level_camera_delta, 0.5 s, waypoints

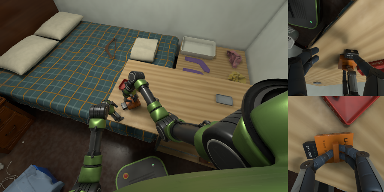R -86 820 472, 9 100 4, 89 -10 45, 7, tips 0 -12 143, 12 12 146, -12 11 147. L -170 791 362, 36 92 14, -43 3 90, 86, tips 0 52 145, 12 -51 147, -12 -51 146. Base. Camera 1646, 0 85 53, 100 0 0

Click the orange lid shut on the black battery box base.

R500494500500500501493t500535477i500469483m500467481 L500499500500500500501t500500500i500499499m500500500 B500500500
